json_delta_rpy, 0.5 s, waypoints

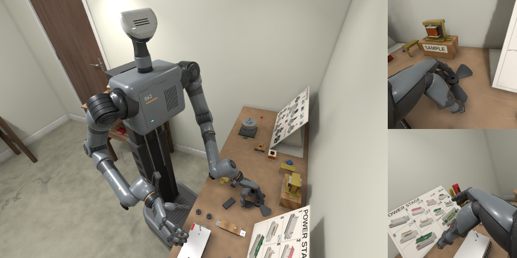R 463 -240 211, 77 50 -39, 61 -76 22, 96, tips 17 -13 122, 29 106 123, 6 107 125, -18 107 121. L 564 93 13, 36 -32 -88, -59 -81 5, 54, tips 17 1 124, 28 -93 126, 6 -44 68, -13 -40 59. Base. Camera 746 -434 897, -56 55 -62, 74 67 -7

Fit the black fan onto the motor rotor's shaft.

{"right": {"position": {"x": 0.1, "y": -0.5, "z": 0.5}, "index": {"index_x": 0.0, "index_y": -0.1, "index_z": 0.0}, "ring": {"ring_x": 0.0, "ring_y": -0.1, "ring_z": 0.0}}, "left": {"position": {"x": 0.0, "y": 0.0, "z": 38.0}, "rotation": {"roll": -0.2, "pitch": 0.3, "yaw": 0.3}, "grip": 0.40, "thumb": {"thumb_x": 0.6, "thumb_y": -10.6, "thumb_z": 1.0}, "index": {"index_x": -0.9, "index_y": 9.7, "index_z": 1.0}, "middle": {"middle_x": 0.0, "middle_y": -0.1, "middle_z": -4.7}, "ring": {"ring_x": 0.0, "ring_y": -1.4, "ring_z": -2.1}}}
